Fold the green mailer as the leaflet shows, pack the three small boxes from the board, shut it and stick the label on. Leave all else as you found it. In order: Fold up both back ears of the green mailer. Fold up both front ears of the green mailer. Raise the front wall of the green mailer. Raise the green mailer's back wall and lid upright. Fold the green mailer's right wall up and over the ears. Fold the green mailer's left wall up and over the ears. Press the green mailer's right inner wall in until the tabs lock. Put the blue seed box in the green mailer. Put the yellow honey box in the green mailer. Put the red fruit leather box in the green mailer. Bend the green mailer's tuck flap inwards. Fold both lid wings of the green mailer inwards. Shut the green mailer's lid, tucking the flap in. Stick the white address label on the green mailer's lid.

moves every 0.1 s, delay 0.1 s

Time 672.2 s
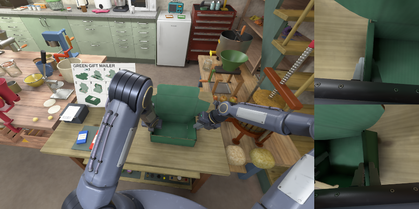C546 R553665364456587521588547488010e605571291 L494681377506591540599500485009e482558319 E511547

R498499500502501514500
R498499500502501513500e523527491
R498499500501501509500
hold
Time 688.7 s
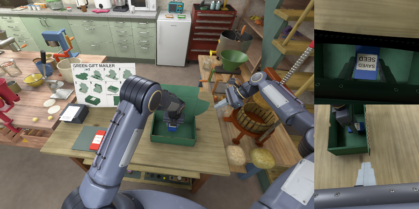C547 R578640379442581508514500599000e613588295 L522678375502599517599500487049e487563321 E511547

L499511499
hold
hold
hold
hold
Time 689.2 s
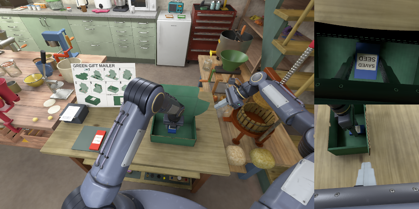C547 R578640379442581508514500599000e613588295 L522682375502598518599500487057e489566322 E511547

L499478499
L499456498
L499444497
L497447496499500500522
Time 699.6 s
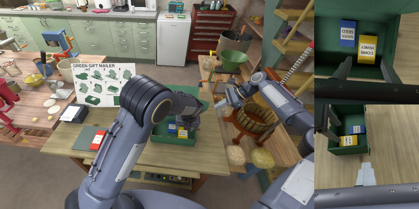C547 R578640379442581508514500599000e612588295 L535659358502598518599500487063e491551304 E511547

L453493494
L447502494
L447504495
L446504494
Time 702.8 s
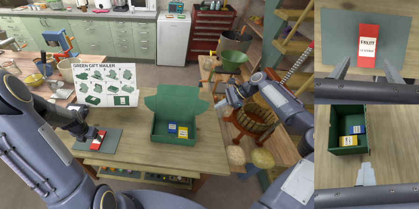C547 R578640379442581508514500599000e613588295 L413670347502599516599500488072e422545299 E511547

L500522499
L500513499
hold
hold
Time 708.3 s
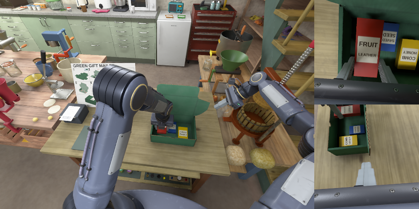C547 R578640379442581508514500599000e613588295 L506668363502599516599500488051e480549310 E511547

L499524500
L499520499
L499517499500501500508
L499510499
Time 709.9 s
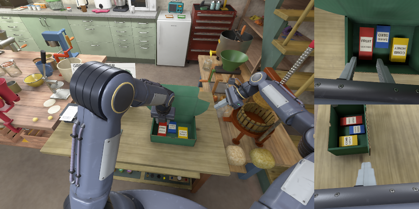C547 R578640379442581508514500599000e613588295 L507649363502599517598501482037e473542302 E511547

L509449510502518504470
L509451510502519503500
L508452511501520503500
L506455512501520504500
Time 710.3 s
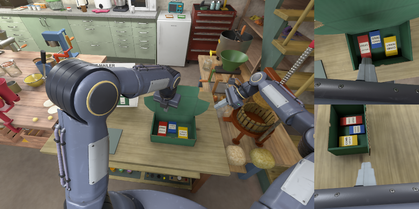C547 R578640379442581508514500599000e613588295 L511628367503598519590506457000e467539298 E511547

L505458514500520504500
L503461514500519504500
L502464516499519504500
L502467517499519504500
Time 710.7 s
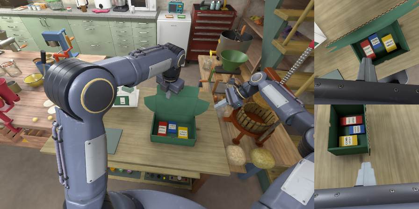C547 R578640379442581508514500599000e613588295 L513611373502598519575511434000e465539299 E511547

L502473523499520503500
L503482527500519503500
L502497528500515503500
L502508525500511502500
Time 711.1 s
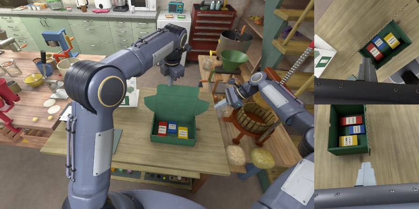C547 R578640379442581508514500599000e613588295 L514602383502599517553513417000e468544307 E511547

L501514516500506501500
L500515505
L498511494501500500500
L497506489
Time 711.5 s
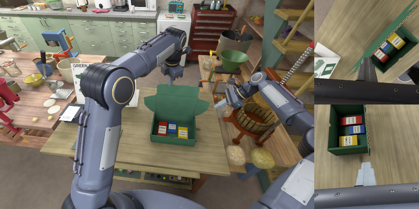C547 R578640378442581508514500599000e613588295 L515608389502599516547514413000e471549313 E511547

L497503486
L497504486
L497505486
L497507485
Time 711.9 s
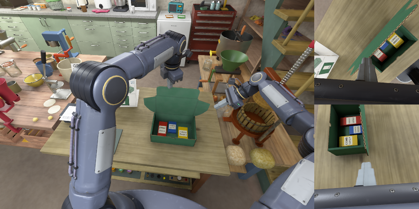C547 R578640379442581508514500599000e613588295 L514608384502598518547514413000e469545309 E511547

L497509483
L496512482
L496517481e497494490
L496523482e499495491
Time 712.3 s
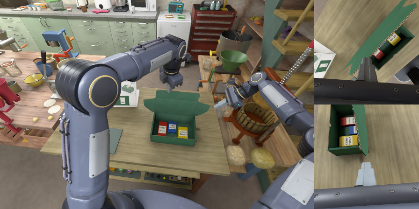C546 R578640379442581508514500599000e613589296 L514609378503598518547515413000e466542305 E511547

L497531485
L497534489
L498531494
L498524497
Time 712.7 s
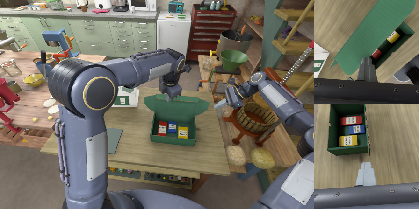C547 R578640379442581508514500599000e613589295 L513620372502599517547514413000e465540302 E511547

R498499499 L498497496
R497499500 L495470494500501499500
R496499500500499499500 L483468496499506496500
R496499501 L469485501498512492500
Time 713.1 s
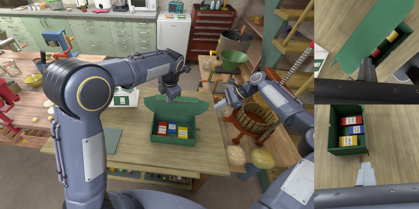C547 R577640379442581508514500599000e612588295 L512616370503598517546514412000e463540301 E511547

R496499501 L460498506497515490500
R497499501 L458501508497516489500
R497499501 L460503508498516489500
R497499501 L460506509498516488500
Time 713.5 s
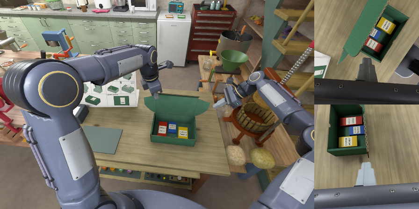C547 R576640380443581508513500599000e612588296 L496615373520597510527505404000e449539300 E511547

R496499500 L463511511498516487500
R497499500500499499500 L464517516499516487500
R497499501 L469523521499514486500
R497499501 L472527524500513486500
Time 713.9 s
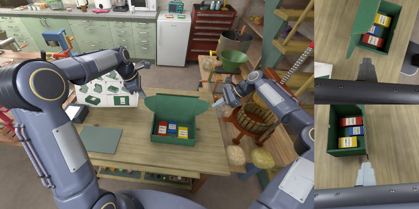C547 R575640380443582507513500599000e611588297 L482620379538592502506500400000e439542304 E511547

R498500500 L475530525500512486500
L480532525500511487500
L494533523500508491500
L506531519501504496500
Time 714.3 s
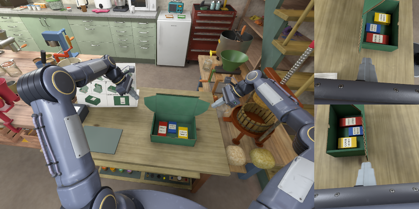C547 R575640380443582507513500599000e611588297 L473635391556583493488499401000e432558322 E511547

L509520510501501499500
L504506503
hold
hold
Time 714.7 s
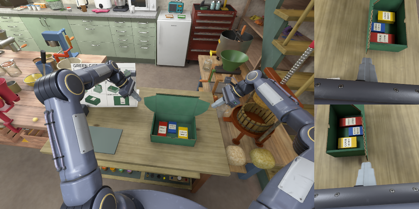C547 R575640380443582507513500599000e611588297 L475640394557582493487500401000e432562326 E511547

hold
hold
L501499499
hold
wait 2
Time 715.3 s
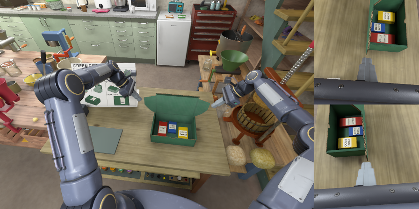C547 R575640380443582507512500599000e611588297 L475640394556582493488500401000e433561326 E511547

R495499499500501500500 L505500498500501499500
R491499500 L509499497
R490499499 L509499497
R493499498 L506499497
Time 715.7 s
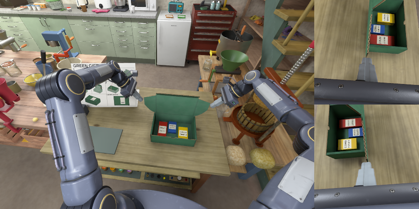C547 R572640381443582508513500599000e610588297 L478640393557582492487500401000e433562326 E511547

R494499494 L503500493
R494499489e506500494 L503499488
R494499486 L503499485
R493499485 L503499484
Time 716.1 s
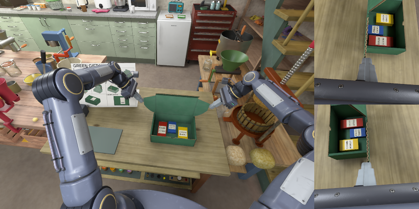C547 R571640378444582508514500599000e612587296 L478640391557582492487500401000e433560324 E511547

R490499484 L505499482
R487499482 L507499479e502490490
R482499480 L513498476
R476499480 L519498475
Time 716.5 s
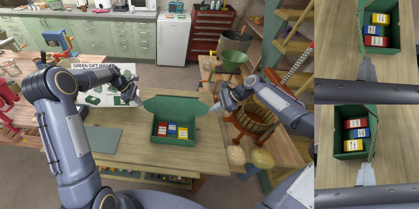C547 R568640372444583508514500599000e615584291 L479640384556582493487500401000e432556320 E511547

R472500484 L523499477
R471500489 L524500482
R469500495 L528500487
R474500499 L524500493
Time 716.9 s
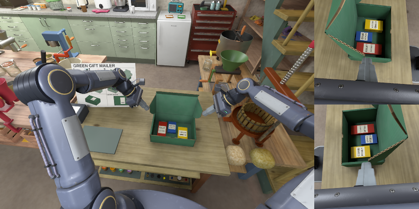C546 R558640367443582508513500599000e615580288 L488640376557582492487500401000e434552316 E511547

R497500499500498500500 L502500498500502500500
R525499498500497500500 L475500504500503500500
R541499496500497500500 L459499506500503500500
R539499497500496501540 L461499507500504499540
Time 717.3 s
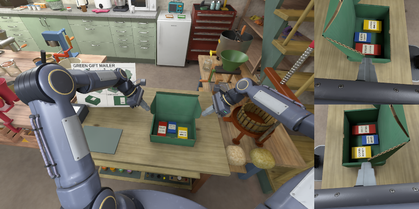C547 R560640366443582506511500599000e614580288 L486640376556582491484500401000e434552316 E511547

R526499507500495500540 L476499513500505500540
R509499519500494500540 L496500521500507500540
R499500526500493500540 L506500525500507500540
R498500526500492500540 L508500525500507500540
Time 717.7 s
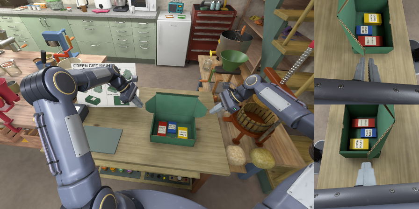C547 R569639371442582502503500600005e615584290 L478640383556582486476500403014e431556320 E511547

R498499525500492499540 L508499524500507500538
R499499523500494499534 L507499522500507500500
R499499515501496500500 L505499514
L502499505501502500500
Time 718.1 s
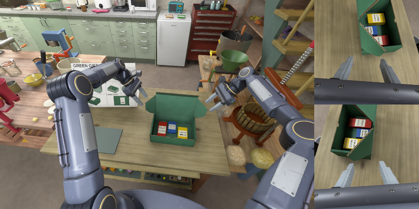C547 R569639381443582496493500600060e605590303 L481640393554582480467499406060e436565330 E511547

hold
hold
R485499498 L512499495
R472500497499501500500e497499502 L524499490
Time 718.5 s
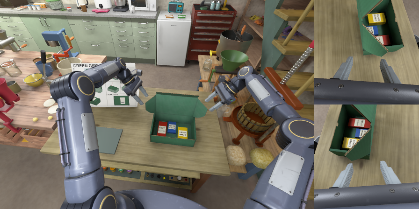C547 R568639382443582496492500600060e604591305 L482640393554582480466500406060e437567331 E511547

R466499494e498497500 L529498486
R470499492e499497500 L526499485
R470498492e498496500 L525499486
R473499493501500500500 L523500487
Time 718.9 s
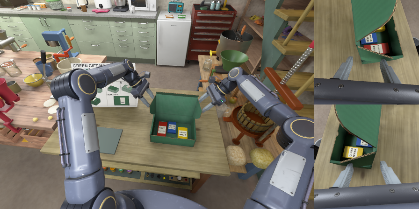C547 R556640380443582496493500600060e604590305 L493640388554582480466500406060e440563329 E511547

R481500488504500500500 L514500484503499499500
R489501481507500499500 L504501479507500499500
R496504476512501499500 L497503475512500498500e489477476
R497506475515500498500 L497506475516500498500
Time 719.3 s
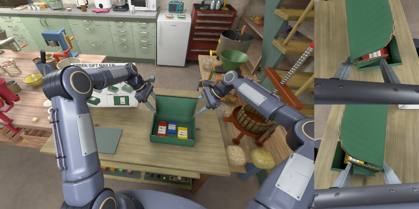C547 R549640374444583501493494600061e606586300 L497640381554583486466506406060e440558325 E511547

R498510475518500498500 L497511475518500497500
R497513475518500498500 L496513476518500497500
R496517476517500498500 L496516476516500498500
R496518477513500498500 L496518477513500499500
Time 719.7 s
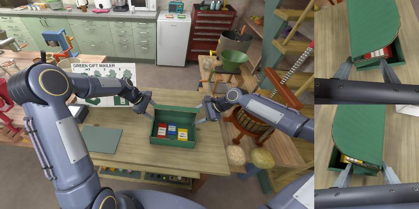C547 R548645365447582522493469595061e616580286 L496645372558581507467531411060e433550314 E511547

R498520476503500500500 L495521477503500500500
R500521476492500501500 L493522477492500501500
R501522480487500502500 L493522480487500502500
R503521483487500501500 L492520484487500502500
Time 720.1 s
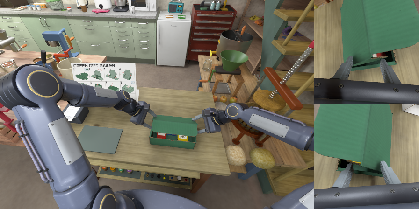C546 R547653356447581523493468595061e619579280 L494653363558581507467532411060e429550312 E511547

R513513488492500501500e507513499 L481513492
R522504493497501500470 L470500501498499501490
R523500497498504497500 L470482504502496503500
R515501500496507495500 L481466503503493505500
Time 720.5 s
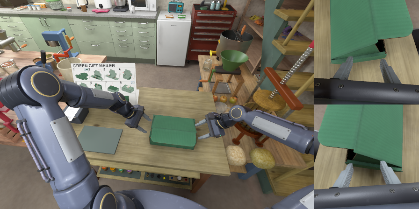C547 R554658351446583516494477597060e622583278 L485656361556583501467523408060e427552313 E511547

R507502503494510493500 L492454502504490508500
R501503504493512492500 L500449501504489509500
R498503504492512491500 L505447500504488510500
R498503503493512491500 L508448500504488510500
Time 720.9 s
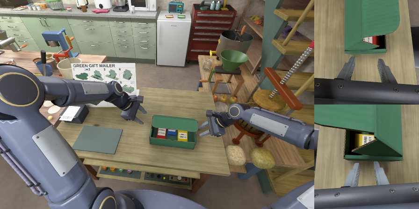C547 R556659353457589515506486599031e618577280 L482638362546588513478525406050e429542298 E511547

R499502501495508494500 L519456498504490511500
L532467496503491512500
L544481494502493512500
R500499500 L549491493501495512500
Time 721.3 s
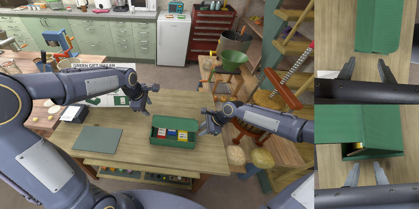C546 R556660354464592513515492599031e612572284 L492622361529593523487527405050e434536288 E511547

L550496492501497512500
R499499499 L550496492501497511500
L550496492501497510500
L547496492501497510500e549505511
